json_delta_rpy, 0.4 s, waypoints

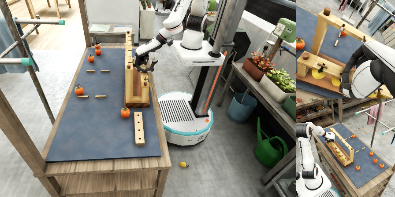R 471 370 954, 0 9 -100, 98 -19 -1, 0, tips 24 55 154, 26 76 157, 10 64 89, -14 61 79, -31 59 72. Base. Camera 605 1221 1484, -15 -75 -64, -99 15 6

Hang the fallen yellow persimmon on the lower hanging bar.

{"arm": {"position": {"x": 0.0, "y": 0.0, "z": 0.1}, "grip": 0.07, "thumb": {"thumb_x": 0.0, "thumb_y": -10.7, "thumb_z": 0.1}, "index": {"index_x": -1.9, "index_y": 12.5, "index_z": -0.1}, "middle": {"middle_x": -0.5, "middle_y": -0.7, "middle_z": 8.7}, "ring": {"ring_x": 0.0, "ring_y": -2.8, "ring_z": 8.0}, "little": {"little_x": 0.6, "little_y": -2.8, "little_z": 5.4}}, "base": {"forward": 0.1, "left": 0.0, "turn_left": 0.0}}
